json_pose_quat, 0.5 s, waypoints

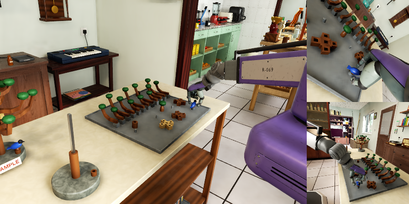R 649 -193 45, 4 -15 -99, 95 31 -1, 13, tips 15 25 122, 16 70 123, 6 37 87, -9 32 78, -18 32 70. Base. Camera -75 624 531, 72 -55 -42, -59 -81 5
{"arm": {"position": [0.649, -0.193, 0.045], "rotation": [0.063, 0.585, 0.807, -0.050], "gripper": 0.013, "thumb": [0.015, 0.025, 0.122], "index": [0.016, 0.070, 0.123], "middle": [0.006, 0.037, 0.087], "ring": [-0.009, 0.032, 0.078], "little": [-0.018, 0.032, 0.070]}, "base": [0.000, 0.000, 0.000]}

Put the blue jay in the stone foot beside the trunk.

{"arm": {"position": [0.650, -0.192, 0.044], "gripper": 0.003, "thumb": [0.015, 0.033, 0.122], "index": [0.016, 0.063, 0.122], "middle": [0.006, 0.036, 0.088], "ring": [-0.009, 0.031, 0.077], "little": [-0.018, 0.032, 0.071]}}
